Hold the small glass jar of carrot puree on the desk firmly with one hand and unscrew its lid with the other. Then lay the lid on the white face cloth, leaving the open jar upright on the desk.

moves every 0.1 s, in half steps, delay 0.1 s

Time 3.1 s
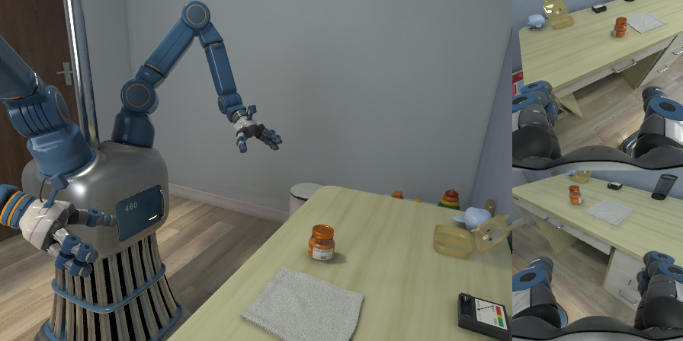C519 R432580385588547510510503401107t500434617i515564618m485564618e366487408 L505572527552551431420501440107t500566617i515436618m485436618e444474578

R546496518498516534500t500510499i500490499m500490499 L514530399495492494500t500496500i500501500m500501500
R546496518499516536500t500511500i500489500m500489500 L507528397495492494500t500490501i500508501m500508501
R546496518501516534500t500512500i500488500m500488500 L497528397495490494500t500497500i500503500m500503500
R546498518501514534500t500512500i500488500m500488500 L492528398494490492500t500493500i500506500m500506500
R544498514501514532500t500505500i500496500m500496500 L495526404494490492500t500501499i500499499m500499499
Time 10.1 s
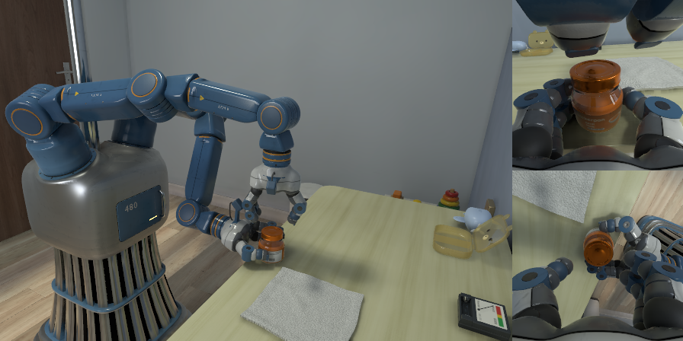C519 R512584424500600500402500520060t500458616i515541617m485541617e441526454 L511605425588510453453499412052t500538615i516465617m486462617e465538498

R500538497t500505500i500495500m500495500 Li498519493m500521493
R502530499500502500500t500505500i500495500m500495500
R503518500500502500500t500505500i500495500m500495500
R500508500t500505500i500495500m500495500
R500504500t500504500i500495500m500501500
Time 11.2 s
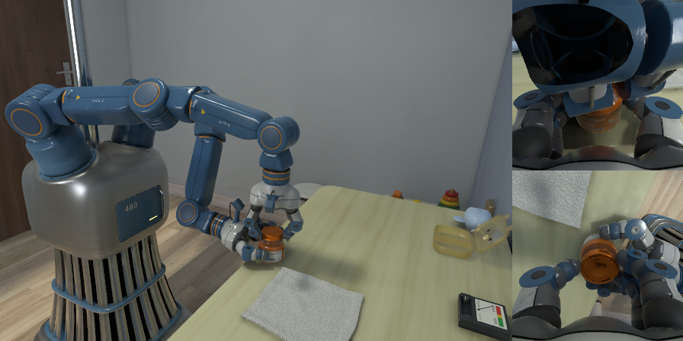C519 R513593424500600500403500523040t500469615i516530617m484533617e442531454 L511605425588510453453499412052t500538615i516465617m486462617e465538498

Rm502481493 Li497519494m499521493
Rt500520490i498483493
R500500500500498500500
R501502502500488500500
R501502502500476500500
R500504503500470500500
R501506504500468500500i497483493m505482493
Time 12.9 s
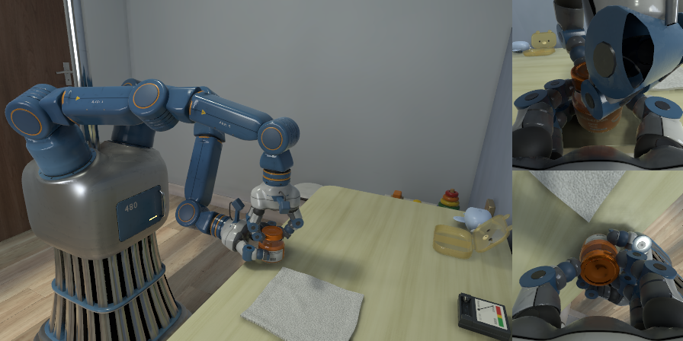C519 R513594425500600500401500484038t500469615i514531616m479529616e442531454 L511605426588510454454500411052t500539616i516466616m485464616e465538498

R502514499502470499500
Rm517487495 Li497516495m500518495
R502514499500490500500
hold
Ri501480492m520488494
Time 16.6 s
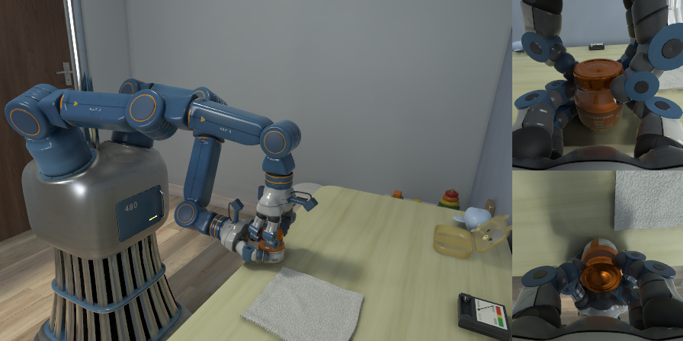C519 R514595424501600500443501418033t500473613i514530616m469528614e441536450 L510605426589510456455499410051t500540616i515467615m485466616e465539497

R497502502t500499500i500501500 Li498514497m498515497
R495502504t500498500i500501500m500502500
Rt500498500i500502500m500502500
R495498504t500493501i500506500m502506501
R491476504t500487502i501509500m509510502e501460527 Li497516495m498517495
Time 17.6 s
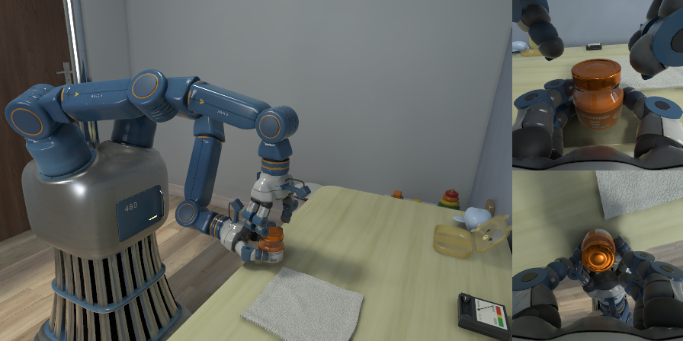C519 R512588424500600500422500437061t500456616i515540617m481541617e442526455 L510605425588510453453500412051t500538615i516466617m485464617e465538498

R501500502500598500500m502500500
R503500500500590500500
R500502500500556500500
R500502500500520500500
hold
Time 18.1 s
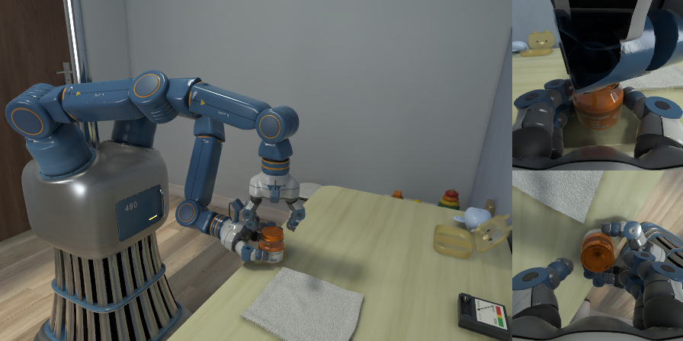C519 R512588424500600500401500511060t500458616i515540617m484541617e442526456 L510605425588510453453500412051t500538615i516466617m485464617e465538498

hold
R500514497500502500500t500503500i500498500m501497500
R502526496500506500500t500505500i500496500m501495500
R503526498
R503518498500502500500t500505500i500495500m500495500
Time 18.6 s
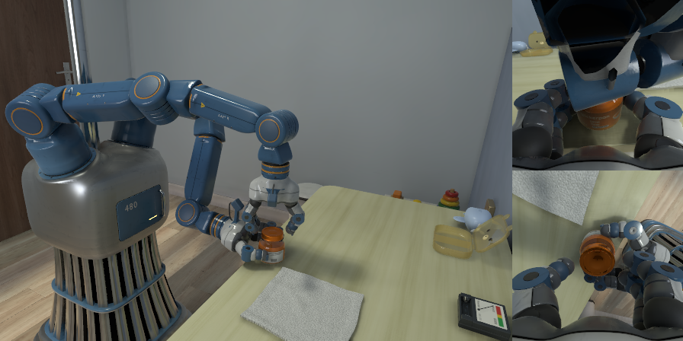C519 R512591424500600500401500515056t500460616i515539617m485539617e442528456 L510605425588510453453500412051t500538615i516466617m485464617e465538498

R502510499t500505500i500496500m500495500
Rt500505500i500496500m500495500
Rt500505500i500496500m500495500
Rt500499500i500496500m500495500 Li496517494
Ri500496500m500501500
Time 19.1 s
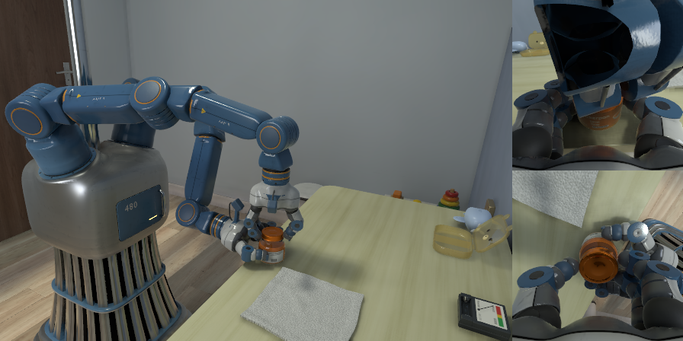C519 R513593424500600500401500516045t500466616i515533617m485533617e442530455 L510605425588510453453500412051t500538615i516466617m485464617e465538498

Rt500505499i500498500m500497499
Rt500515495i500492498m500490497
Rt500523490i500485494m500483493
Rt500523489i500483493m500482493
Rt500523489i500482493m501481493
hold
Ri499483493
R500498500501498502500m502482492
R500500500501488502500
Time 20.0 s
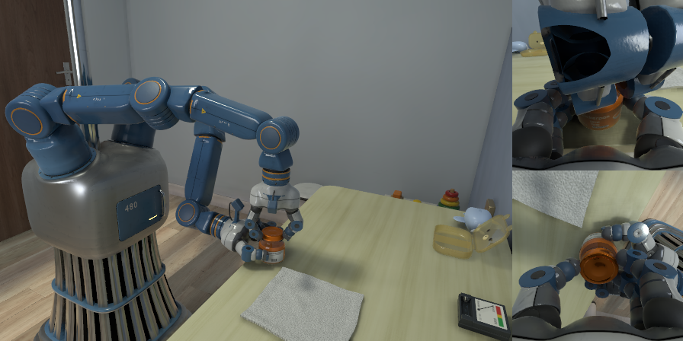C519 R513593424500600500401500516040t500468615i516530617m484531617e442530455 L510605425588510453453500412051t500538615i516466617m485464617e465538498

R500502497500476500500
R500504497500470500500
R500504497500468500500i499483493m506482492
R499506498500466500500
R499506498500468500500m510483493
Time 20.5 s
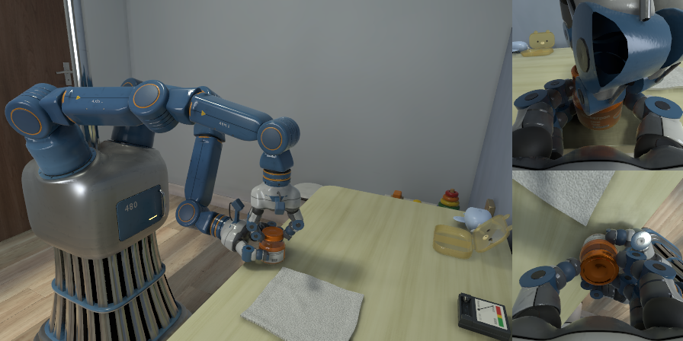C519 R513594423500600500400500496039t500469615i514530617m479529616e442532453 L511605425588510454453500412051t500538615i516466617m485464617e465538497

R500506500501480502500m513484494
Lt500476490i495517495m499518495
R499506498500496500500
Ri500483493m515485494
hold
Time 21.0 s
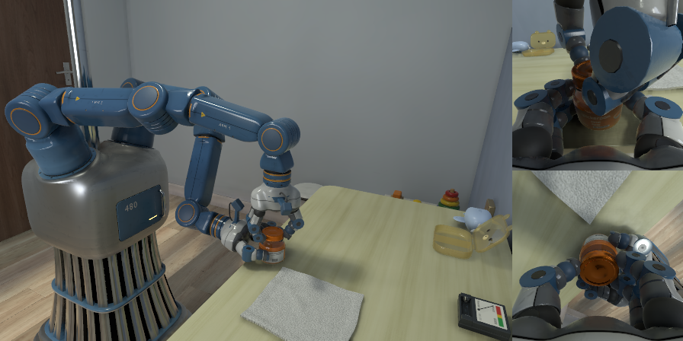C519 R513594424500600500401500483038t500469615i513530617m478528616e442532453 L511605425588510454454500411051t500538615i516466616m485464617e465538497

R500506497500494500500
R500506497500484500500i499483493m516485494
R500508497500474500500
R500510497500470500500m518486494
R500510497500470500500
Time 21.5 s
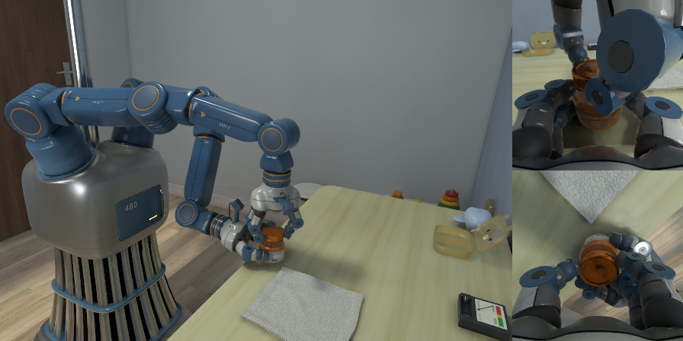C519 R513594424500600500403500475038t500469615i512531617m478527616e442533452 L511605425588510454454500411051t500538615i516466616m485464616e465538497

R502510496500478500500m519487494
hold
Ri502480492m521487493
hold
R501510494499492498500
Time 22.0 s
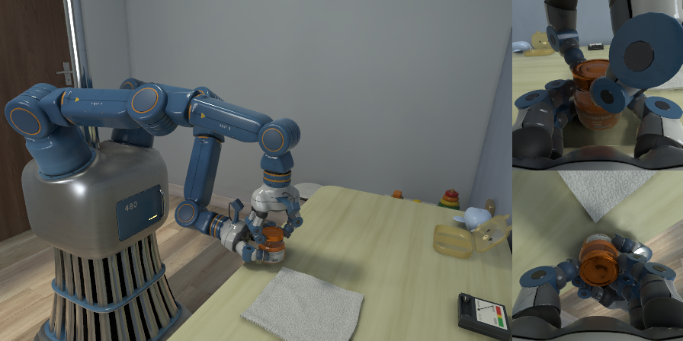C519 R513594424500600500407500464038t500469615i511532617m478527616e442534452 L511605425589510455455500411051t500539616i515466616m485465616e465539497

R501510494499482498500t499521490m522487493
R502512496500472500500
R504514495500466500500
R504514495502466499500t499521489m524487492
R502514496502476499500
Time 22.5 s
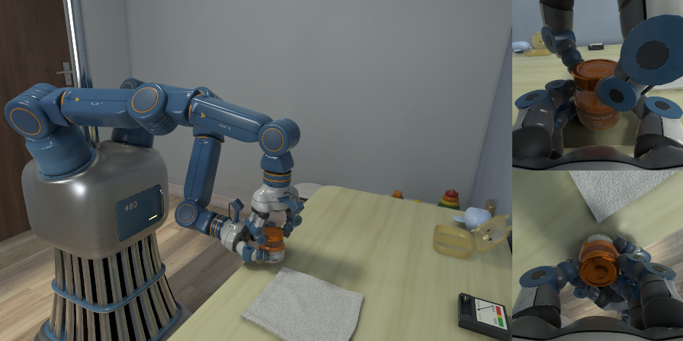C519 R513594424500600500412500452038t500469615i510532616m478527616e442533452 L511605425589510455455500411051t500539616i515467616m485465616e465539497

Li495515495m499516496
hold
Rt499521490i503480492m523485491
R502514493500492500500
R504514492500482500500
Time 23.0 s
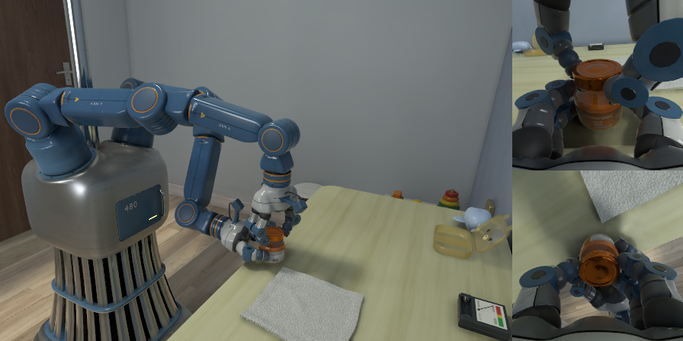C519 R513594424500600500417500445039t500469615i512532616m481529616e442533452 L511605425589510455455500411051t500539616i515467616m484465616e465539497

R505516494500474500500
R505516494500470500500i501482494m502483493
R504518495500470500500
R501518494500478500500
hold
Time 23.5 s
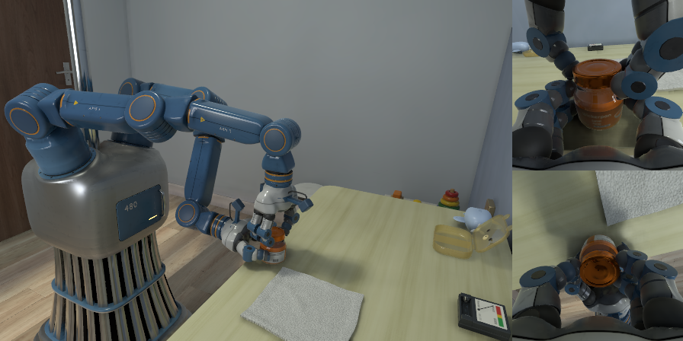C519 R514594424500600500428500430039t500469615i514531616m480530616e441537449 L511605425589510455454500411051t500539616i515466616m485465617e465539497

Ri503482493m508484494
hold
R500516497501496502500m510484494
R500516497501484502500i499486494m512483494
R500516497500472500500
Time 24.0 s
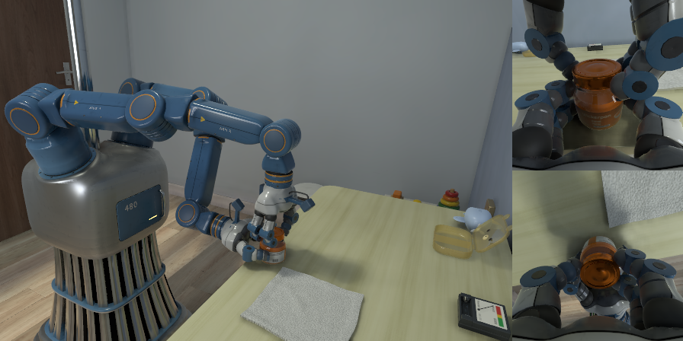C519 R514595424500600500431500427036t500470614i517528616m477530616e441537449 L511605425588510454454500411051t500539616i515466616m485465617e465539497

R499516498498466501500i497487495m514483494
R499516498498468501500e499512498 Lt500475489i497516496
R500516497501478502500i496486495m516482494
Ri496486494m517482493
R499518496
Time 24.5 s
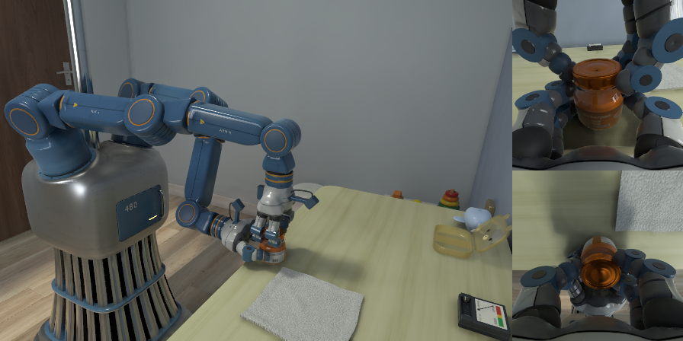C519 R514595424501600500450501413035t500471614i517528616m477530616e441539448 L511605425588509454454500411051t500539616i515466617m485465617e465539497

Ri495486494m518482492
R499516496498496501500
R500508497498482501500i494486494m519482492
R500502497500462500500e500498500
R500502500500434500500e503488508
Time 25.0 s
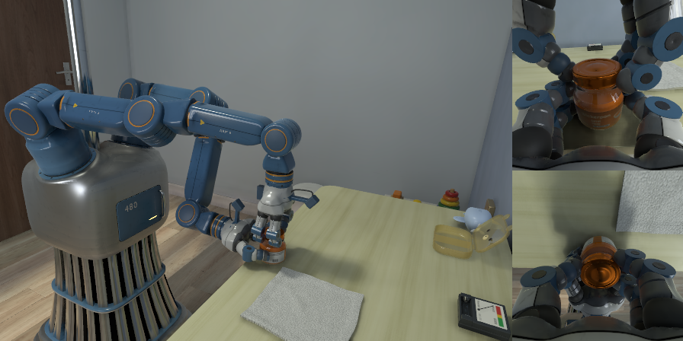C519 R514594424500600500455500411036t500471614i517528616m478530616e441540448 L511605425588509454454500411051t500539616i515466617m485464617e465539497

R500502503500410500500i492486494m520482492e504480515
R500502503500400500500
R500502503500396500500 Li497518494m498518495
R498502504502396499500i490486493m519482491
R498502504502398499500
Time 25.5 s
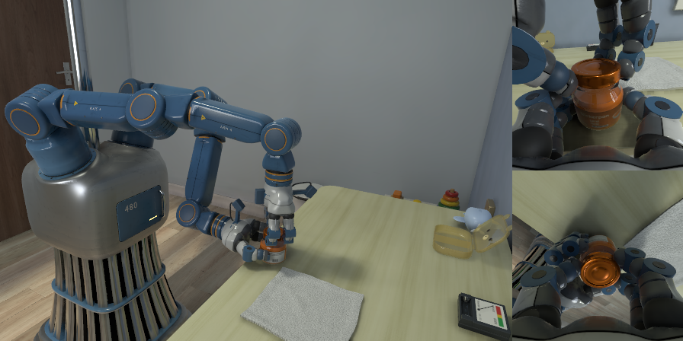C519 R514594425499600500531500405036t500470614i518528616m480531616e441535451 L511605425588510453453500412051t500538615i516465617m485464617e465538498

R498502504502398499500i488487493m520481490
R496502505502396499500
R495502504502396499500
R495502504500398500500
R494502502500398500500i486487493m521481490e502484506
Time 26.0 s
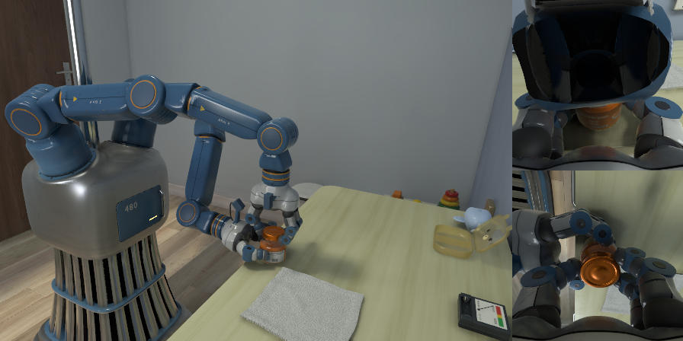C519 R512594425500600500596500471036t500470615i518528616m481531616e441527453 L511605425588510453453500412051t500538615i516465617m485463617e465538498

R494502502501398502500
R493502500501398502500 L498510501
R492502499501396502500
R493502498501396502500i485486492m522480489
R495502496500398503500
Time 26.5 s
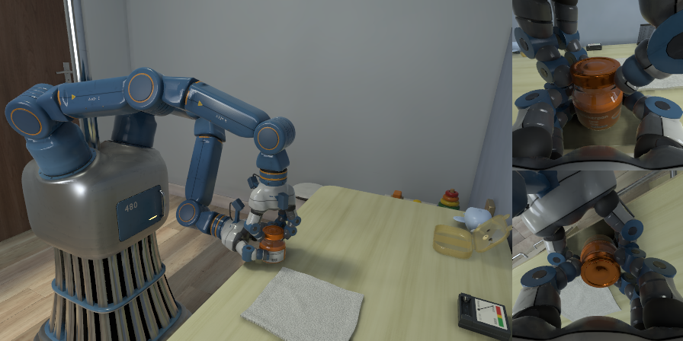C519 R511594425501600499579500561036t500471614i518528616m481531617e440523453 L511605426588510453453500412051t500537615i516465617m485463617e465538498

R494502495500398503500
R495502494501398504500i484486492m523480488
R495504494500398503500
R497504492500398503500
R497502492500398503500i483486492
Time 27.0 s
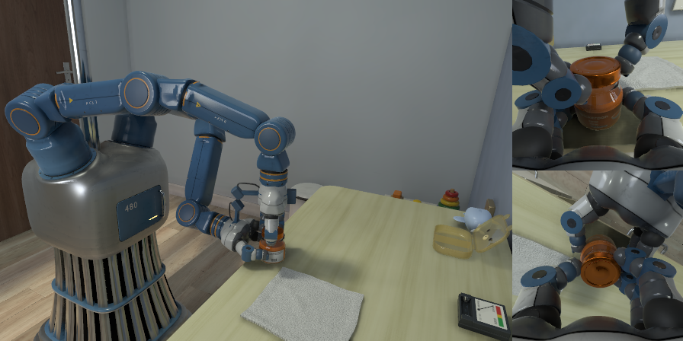C519 R512594423501600500496500600036t500470614i518528616m481531617e440524449 L510605425588510453453500412051t500537615i516465617m485463618e465538498

R498502491500402503500
R500502493498424501500
R498500494498450501500i482486492 Li495518493m497520493
R497498492498476501500
R498494494498492501500
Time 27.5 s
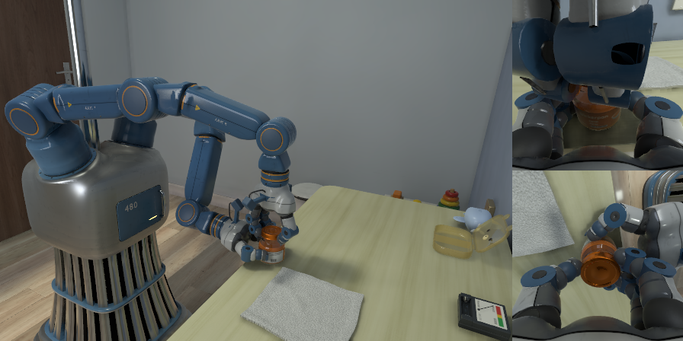C519 R512594423501600500428500570037t500470614i518528616m482532617e439527447 L510605425587510452452500412051t500538615i516465617m485463618e465538498

Ri481486491
hold
Ri488488493m510476488
Rt499516492i491492497m504474489 Lt500477491m499519494
R504502505t499509496i502495499m501481494
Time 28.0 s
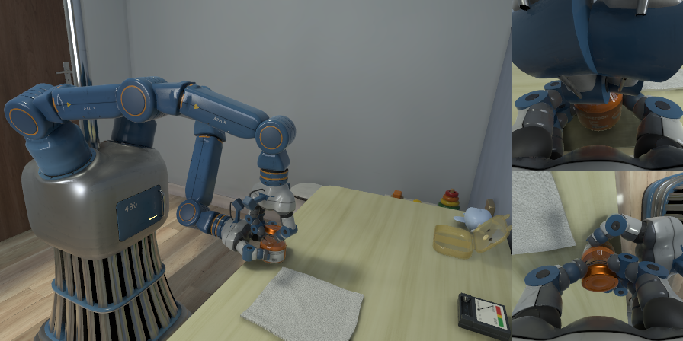C519 R511593421500600499426500567026t500478612i511520612m495533616e439526446 L511605425588510453453500412051t500538615i514465617m484464617e465538498

R504504505t500503499i501499499m501493498
R505506504t500499500i499502499m500500499
Rt500498500i498504500m500501499
R504506505t500497500i498505501m500501499
R503506508t500497501i498505501m500501500
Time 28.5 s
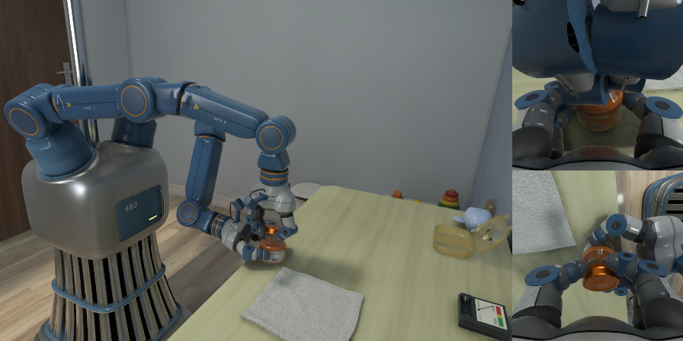C519 R511593421500600499426501567029t500476612i513519612m495536617e439526446 L511605425588510453453500412051t500538615i515465617m484464617e465538498

R506506511t500491501i498510502m498504500
R507504512t500486503i500517504m495506501
R507502512t500484503i500519505m496503501
R505500506t500486502i502515503m494500500
Rt500495501i502506501m494498500
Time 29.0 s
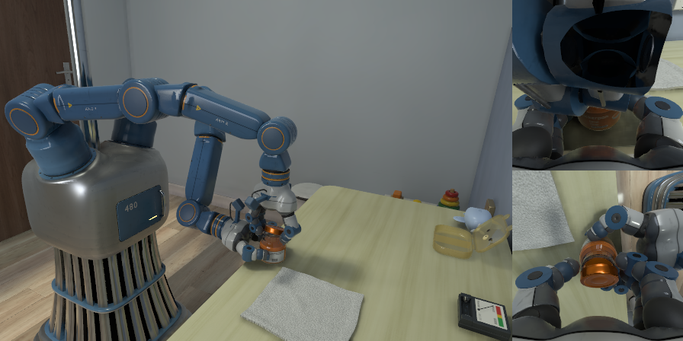C519 R512593423500600499426501567051t500464615i513534616m491541617e440527447 L511605425588510453453500412051t500538615i515465617m484464617e465538498

Rt500500501i501500500
Rt500502500
Rt500502500
hold
hold
R504496505496500501500
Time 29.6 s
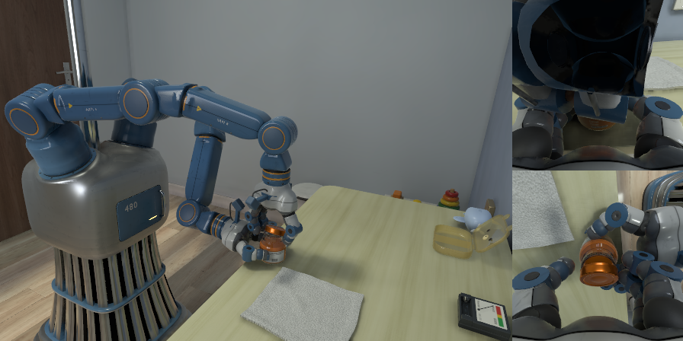C519 R513593424500600500426501567056t500460616i515539617m485539617e440528447 L511605425588510453453500412051t500538615i515465617m485464617e465538498

R507494510490500503500
R508494511487500502500
R507496510487500502500
R505496504491500502500
hold
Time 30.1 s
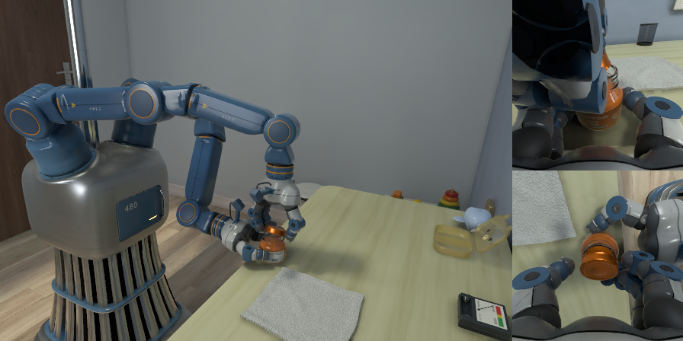C519 R514592426499600490426506567056t500460616i515538617m485539617e441529451 L511605425588510453453500412051t500538615i515465617m485464617e465538498

hold
R500502500
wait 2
R500502500t500503500i501498500m500497500
Rt500505500i501495500m500495500
Rt500505500
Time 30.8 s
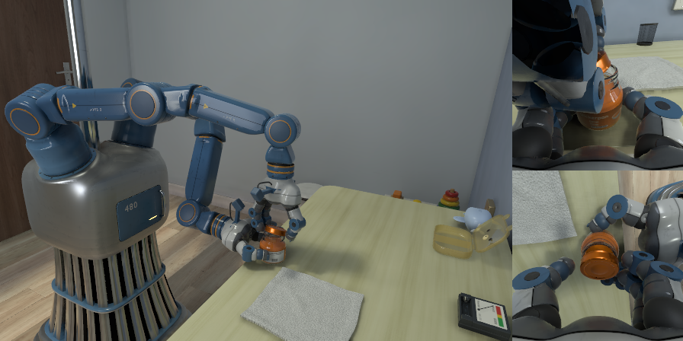C519 R514592426498599489426506567055t500460616i515538617m485539617e441529452 L511605425588510453453500412051t500538615i515465617m485464617e465538498

Rt500505500i500496500m500495500
Rt500505500i500496500m500495500
Rt500505500i500496500m500495500
Rt500499500i500496500m499500500
Rt500502499i500499500m500498499
Rt500505498i500498499m500496498
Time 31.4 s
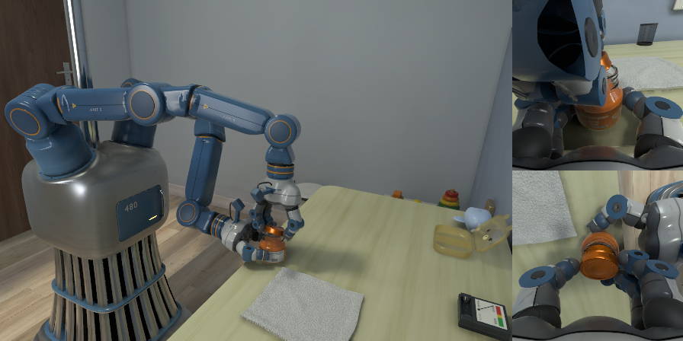C519 R514592426498599489426506567044t500466616i515533617m485533618e441529452 L511605425588510453453500412051t500538615i515465617m485464617e465538498

Rt500509497i500496498m500493498
Ri500495498
hold
Li495519493m500519494
R500494500i499495499m501494499
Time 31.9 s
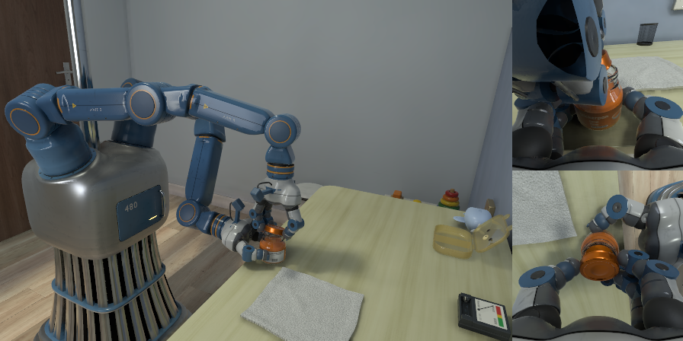C519 R514592426498599489426506567042t500468615i516532617m485533617e441529452 L511605425588510453453500412051t500538615i515465617m485464617e465538498

R500486500
R500478500
R502474499500502500500
R500478497502510496500 L498504501
R501486494502520493500e493466508 L498498501
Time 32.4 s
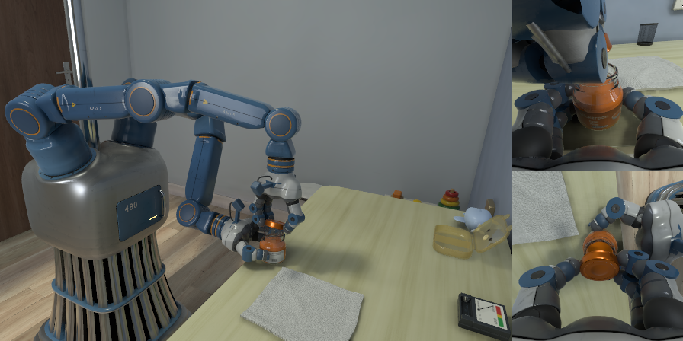C519 R515588426498599489426506567042t500468615i516533617m485533617e441528452 L511605425588510453453500412051t500538615i515465617m485463617e465538498

R502486489503526490500e492468503
R503488480503530488500e491474494 L498498501
R503492470503532488500e489482486 L498494501
R503494465503532488500e490490480 L501488502
R504498462505532486500e491496479 L512484503
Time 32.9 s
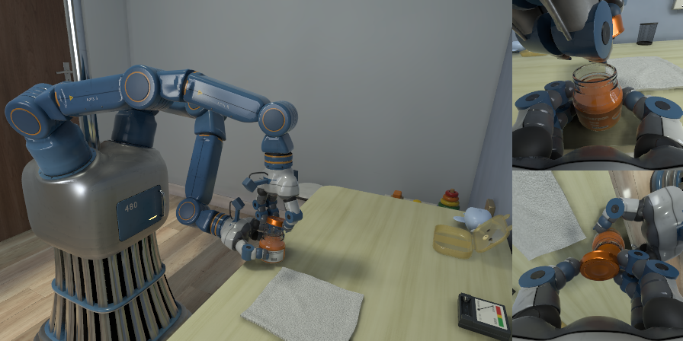C519 R515585421506599492446510583042t500468615i516533617m485533617e439521451 L510604425587511453453500412051t500538615i513465617m483464617e466537498

R504502456503532488500 L522486503t500478492i499520493m503519494
R505504451502532486500 L534488505
R505510451502530486500 L540496507
R506512448503532488500 L543498507
R507516450505532486500m502493498 L543498507
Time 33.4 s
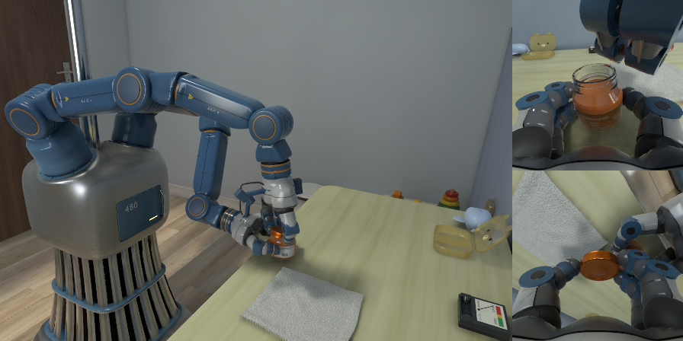C519 R517586409516598491475512596042t500468615i516533617m485533617e438522444 L518602427587511453453500412051t500538615i513465617m482464617e467535501

R504520449503532488500 L543500507
R504522452503532488500 L542498509i500519493m505518494
R504528456503532488500 L542498508
R504532459502532486500 L542498506
R505536466502530486500 L540498507
